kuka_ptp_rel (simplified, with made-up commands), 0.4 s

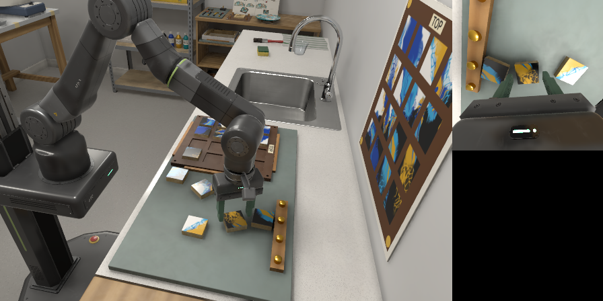R joints 9 48 69 0 64 55, 627 -154 54, -1 0 -100, -90 -44 1, 63. Torso joints 487. Base. Camera 676 -714 642, -11 81 -58, 98 17 5

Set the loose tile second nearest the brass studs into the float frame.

PTP_REL {A1 0.08, A2 1.11, A3 0.76, A4 0.11, A5 -2.05, A6 -0.12}
GRIP(54.8)
